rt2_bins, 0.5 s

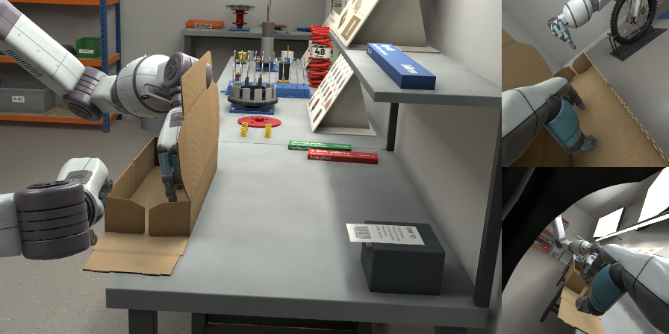R 589 -354 832, 1 67 -75, 0 75 67, 27, tips 21 25 153, 22 90 155, 9 54 93. L 663 5 763, 6 0 -100, 0 100 0, 44, tips 21 -14 153, 22 -102 154, 8 -54 93. Base. Camera 867 -1323 1221, -3 96 -29, 100 5 4

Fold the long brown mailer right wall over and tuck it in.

0 128 128 128 128 128 128 199 128 128 128 128 128 128 128 128 128 130 128 124 128 156 128 160 129 128 128 128 128 128 128 128 128 128 128 128
